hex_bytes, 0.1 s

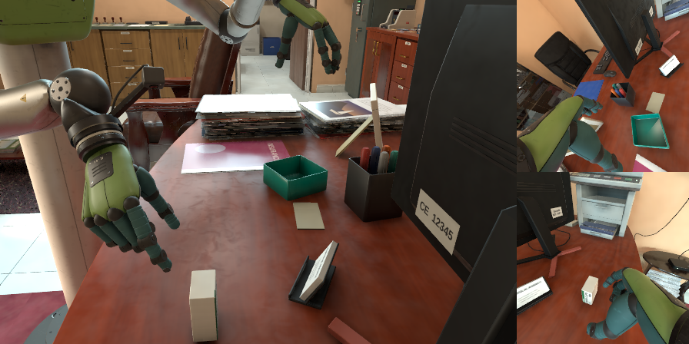R -115 279 390, 50 87 5, 9 0 -100, 49, tips 15 3 124, 15 91 125, 6 44 75, -10 40 66, -22 39 60. L 96 123 794, 0 100 0, -84 0 54, 96, tips 15 12 123, 21 -106 124, 4 -106 125, -13 -107 122, -28 -104 102. Camera 380, 0 42 91, 100 0 0

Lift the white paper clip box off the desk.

81785C8108008008007D9800800800800800800800800800800800800800800800800800800800800800000800800800800800800800800800800800800800800800
